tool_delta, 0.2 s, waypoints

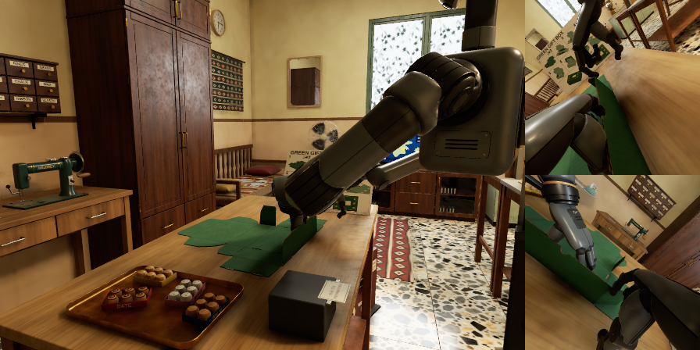R 237 329 1180, -10 99 4, -90 -10 42, 40, tips 17 7 118, 27 82 118, 6 44 75, -13 40 66. L 113 383 1077, -4 100 5, -40 3 -92, 96, tips 17 13 121, 29 -106 123, 6 -106 124, -18 -107 121. Camera 400, 0 15 99, 100 1 0

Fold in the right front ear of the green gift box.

R511501508504501497508t500501499i502514499m500500500r500501500 L504502515496502501500t502494501i500499500m500498501
